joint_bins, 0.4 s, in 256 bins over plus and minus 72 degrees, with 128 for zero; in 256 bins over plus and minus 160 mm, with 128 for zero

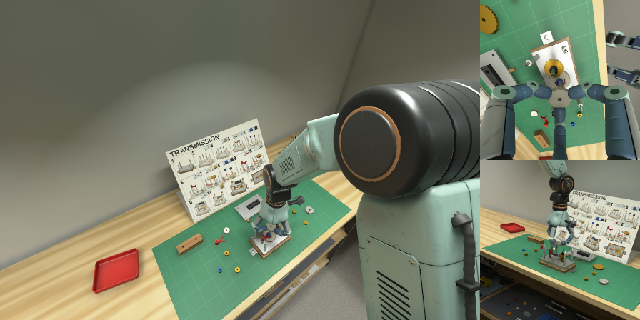R joints -7 23 116 -2 33 -152, 416 55 90, 0 0 -100, -95 32 0, 27, tips 0 -22 132, 18 11 131, -18 10 131. Torso joints 269. Base. Camera 57 201 724, 75 -8 -66, -11 -99 0

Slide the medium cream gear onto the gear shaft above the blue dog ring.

128 129 128 128 128 128 22 128 128 128 128 128 128 127 127 129 128 128 128 128
